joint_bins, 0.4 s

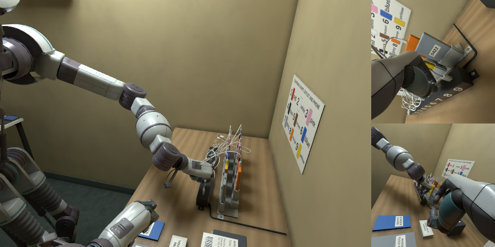R joints -5 80 -6 107 -28 32 103, 542 -389 207, 19 51 -84, 67 56 49, 8, tips 24 38 133, 26 79 135, 8 54 93. L joints 76 11 -93 80 8 -83 64, 780 -69 77, 26 45 -85, -96 18 -20, 0, tips 20 -48 153, 24 -70 156, 9 -55 79. Torso joints 542. Base. Camera 610 -799 718, 10 89 -44, 99 -10 2

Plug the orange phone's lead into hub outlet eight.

128 128 128 128 128 128 128 18 128 128 128 128 128 128 128 128 128 128 125 125 126 123 124 127 0 128 128 128 128 128 128 128 128 128 128 128 128 128
